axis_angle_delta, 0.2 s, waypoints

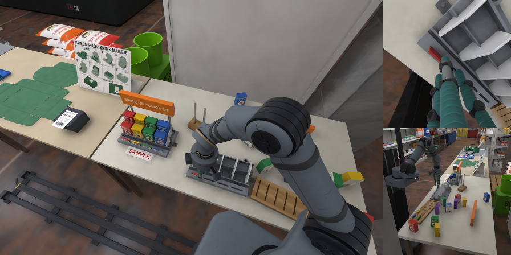R 275 322 78, 0 1 -100, 98 22 0, 28. Base. Camera 2 208 816, 50 31 -81, 52 -85 0

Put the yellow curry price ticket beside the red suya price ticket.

position: 0.8 -4.6 0.0; rotation: -0.75 0.54 -0.38 0.2
base: 0.0 0.0 0.0
